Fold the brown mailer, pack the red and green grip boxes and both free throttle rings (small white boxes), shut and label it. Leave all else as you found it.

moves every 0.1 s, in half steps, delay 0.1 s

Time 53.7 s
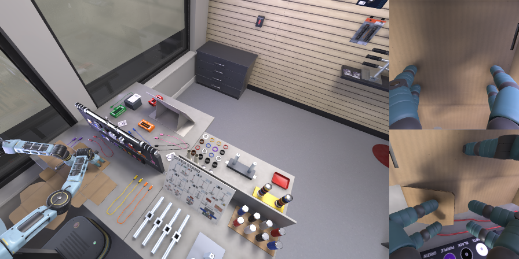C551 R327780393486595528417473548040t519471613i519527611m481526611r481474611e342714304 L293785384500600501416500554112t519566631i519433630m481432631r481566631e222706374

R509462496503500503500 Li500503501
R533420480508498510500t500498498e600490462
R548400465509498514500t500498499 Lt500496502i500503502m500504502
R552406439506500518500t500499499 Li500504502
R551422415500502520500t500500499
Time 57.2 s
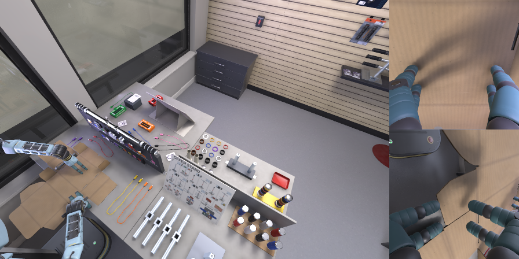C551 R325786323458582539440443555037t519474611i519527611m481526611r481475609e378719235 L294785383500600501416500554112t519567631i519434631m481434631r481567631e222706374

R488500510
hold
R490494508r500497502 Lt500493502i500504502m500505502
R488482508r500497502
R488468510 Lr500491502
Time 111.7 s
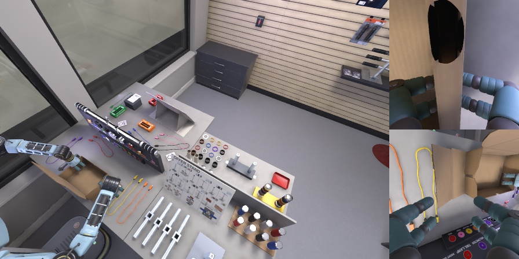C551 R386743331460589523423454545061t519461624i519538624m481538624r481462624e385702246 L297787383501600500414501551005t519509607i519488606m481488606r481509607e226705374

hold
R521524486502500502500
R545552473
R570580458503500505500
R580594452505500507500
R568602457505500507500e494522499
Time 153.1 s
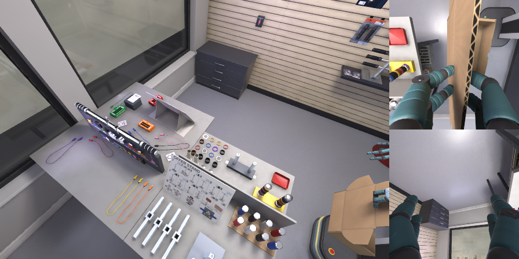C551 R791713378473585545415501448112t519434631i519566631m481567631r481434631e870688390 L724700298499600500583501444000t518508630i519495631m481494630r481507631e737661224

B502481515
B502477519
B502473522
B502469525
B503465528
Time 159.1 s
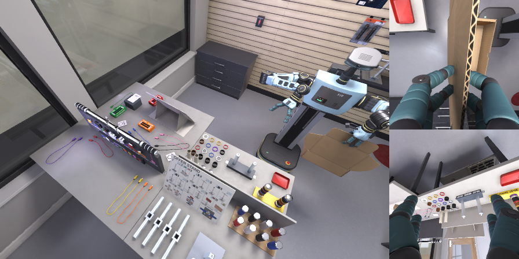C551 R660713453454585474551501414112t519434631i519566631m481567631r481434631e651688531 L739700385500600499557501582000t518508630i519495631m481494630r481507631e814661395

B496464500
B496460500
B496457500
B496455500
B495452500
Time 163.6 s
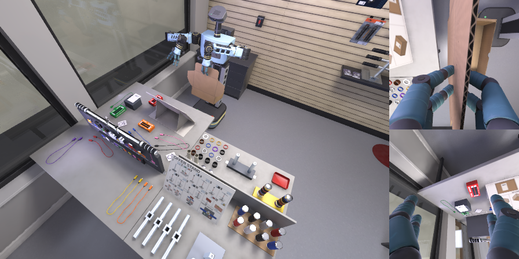C551 R454713630454585473551500414112t519434631i519566631m481567631r481434631e444688707 L532700562500600499557501582000t518508630i519495631m481494630r481507631e608661572

B499485500
B499489500
B499492500
hold
hold
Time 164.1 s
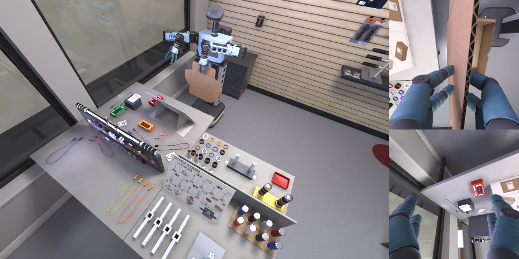C551 R448713634454585474551501414112t519434631i519566631m481567631r481434631e438688712 L527700566500600499557501582000t518508630i519495631m481494630r481507631e602661577

Li499521488m499523486r499475484
hold
hold
hold
B501499501
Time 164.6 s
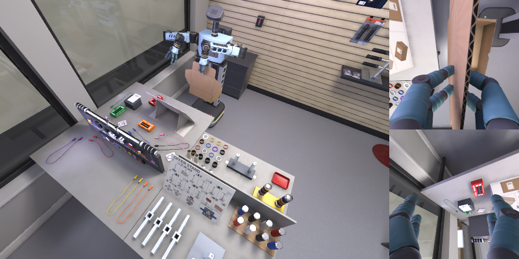C551 R449713634454585474551501414112t519434631i519566631m481567631r481434631e438688713 L527700566500600499557501582000t518508630i519495631m481494630r481507631e602661578

B506496507
B514490518
B524483530
B533476541
B541471550
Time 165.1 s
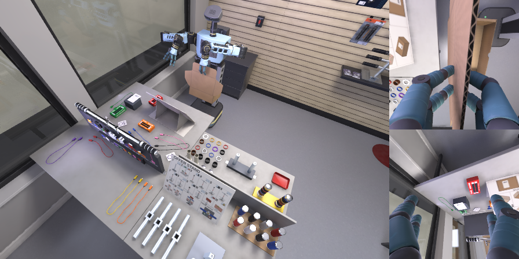C551 R445712624456585470556501417112t519434631i519566631m481567631r481434631e431688704 L528700561500600499552501586000t518508630i519495631m481494630r481507631e600661577

B548467558
B552465563
B554464566
B554463566
B553464565
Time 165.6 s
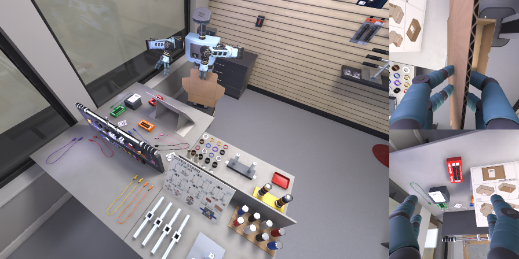C551 R432713584464585462574501432112t519434631i519566631m481567631r481434631e402688662 L527700542500600499531501595000t518508630i519495631m481494630r481507631e595661575

B550467561
B545470554
B537474546
B529479536
B520486525
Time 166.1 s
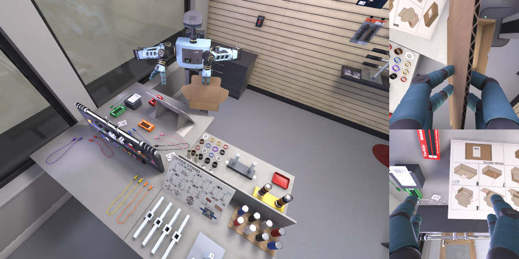C551 R429713547473585455586501449112t519434631i519566631m481567631r481434631e384688615 L531701525500600500511500599000t518508630i519495631m481494630r481507631e592661571

B510493513
hold
hold
hold
hold
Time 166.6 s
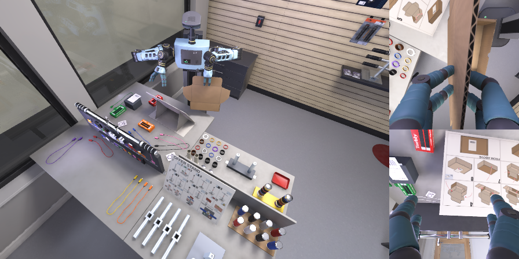C551 R431713542474585454588501452112t519434631i519566631m481567631r481434631e381688604 L533700523500600499508501600000t518508630i519495631m481494630r481507631e591661571

hold
hold
hold
hold
R478504526505502497500t500507500i500493500m500492500r500508500 L482498506500508500500
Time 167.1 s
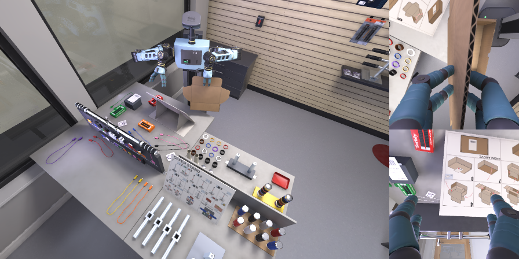C551 R430713542474585454588501452112t519434631i519566631m481567631r481434631e381688604 L532700523500600499508501600000t518508630i519495631m481494630r481507631e591661570

R451510547512504492500t500512500i500488500m500488500r500513500 L458500507500516500500
R421516571517506489500t500512500i500488500m500488500r500512500 L430502510500524500500
R406520586521506486500t500502501i500497501m500498501r500503501 L411502514500530500500
R398526595524506485500t500505501i500491501m500491501r500509501 L403500516500534500500
R400532595526508483500t500501500i500498500m500499500r500502500 L401500516500536500500e423496477
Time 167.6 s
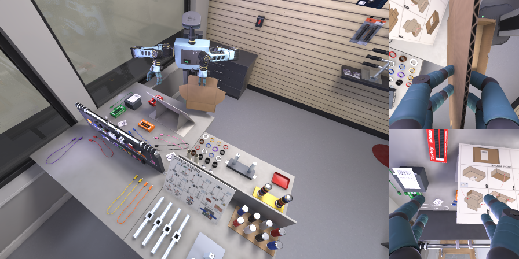C551 R418716553478590463586500449095t519445632i519556632m481556632r481445632e376687619 L522701524501600499521500598000t518508630i519495631m481494630r481507631e585661568

R405546592528508482500t500506500i500493501m500493501r500508501 L401502516500538500500e418496481
R412562586533510480500t500507500i500490501m500490501r500510501 L403504516500538502500e417496484
R420582577536510477500t500500499i500501499m500500499r500498499 L403504514502538502500e415498488
R429594567538510477500t500500499i500498499m500499499r500501499 L405502515502536502500
R441594557533510478500t500496499i500506498m500506498r500493498 L416502513500532500500
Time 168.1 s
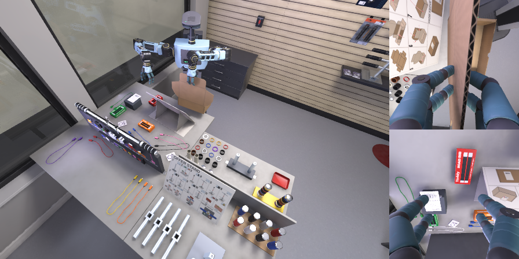C551 R400728570490598484583499444081t519451632i519548632m481548632r481453632e376683648 L501701527500600500545500589000t518508630i519495631m481494630r481507631e569660564

R453584547528510482500i500504499r500496499 L432500510500524500500
R471556533519506490500 L460500508500516502500
R486528519 L482498506500508502500
hold
R501500504502500500500
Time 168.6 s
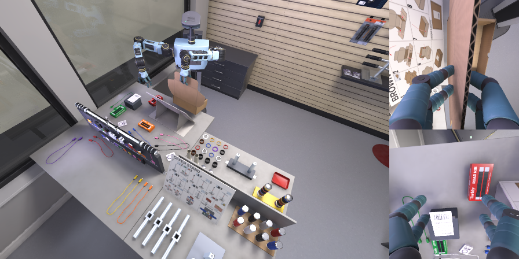C551 R392742578500600499580500441088t519448631i519552631m481552631r481448631e377681653 L490702528500600500557500582000t518508630i519495631m481494630r481507631e557660563

hold
hold
R519518490500502500500 L492516488500502500500
R537538479 L487532477
R558558467 L485550474
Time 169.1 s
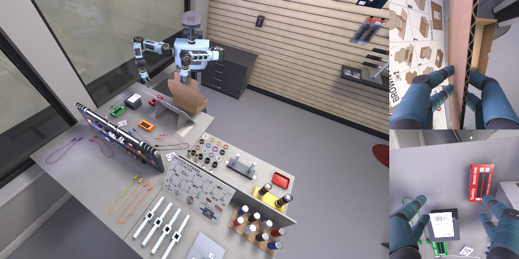C551 R393743577500600500580500440088t519448631i519552631m481553631r481448631e377681652 L489703527500600500558500582000t518508630i519495631m481494630r481507631e557661563

R568572459500502500500 L488556479498502500500
R575578457 L488556479
R577580457 L486550479
R570572462 L483544476
R558560467498502500500 L483540476
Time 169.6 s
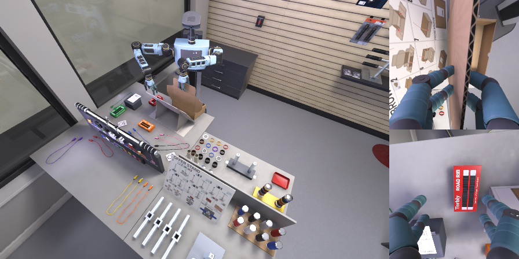C551 R406758569500600501579501439088t519448631i519552631m481553631r481448631e374687638 L486714522500600500559500581000t518508630i519495631m481494630r481507631e552666561

R539538480 L483538476
L486536479
R511506498 L490526488
hold
L500504500
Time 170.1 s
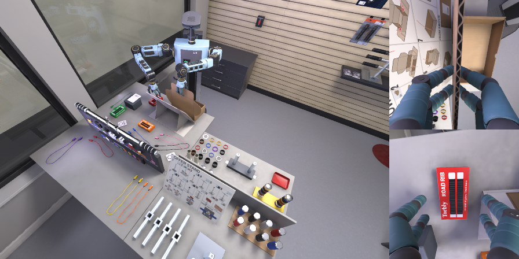C551 R412764565500600500579500439088t519448631i519552631m481553631r481448631e375692629 L483721517500600500558500581000t518508630i519495631m481494630r481507631e546671561

hold
hold
hold
R500526502500498500500 Lt500492496i500512495m500512494r500487493
R500552502 Lt500501500i500499500m500501500r500501500
R500574502 Lt500502500i500498500m500498500r500502500
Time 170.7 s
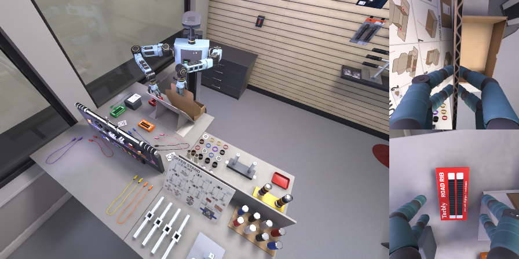C551 R412766565500600500579500439088t519448631i519552631m481553631r481448631e375692629 L482721517500600500559500581000t518508630i519494632m481493631r481507631e545672561

R499580504500498500500 Lt500504500i500496500m500496500r500504500
R499574504 Lt500510500i500486499m500489499r500510499
R501562504 Lt500513500i500485499m500486500r500512500
R502540502 Lt500508500i500489499m500490500r500509500
hold
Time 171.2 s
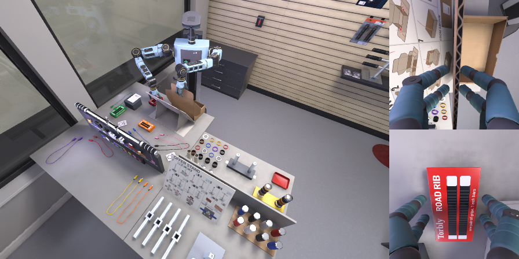C551 R412781565500600500580500440088t519448631i519552631m481553631r481448631e375696626 L482721517500600499559500581022t518520630i519481631m481482631r481518631e545672561

Li500499500
hold
R502500502
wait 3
L505498503
hold
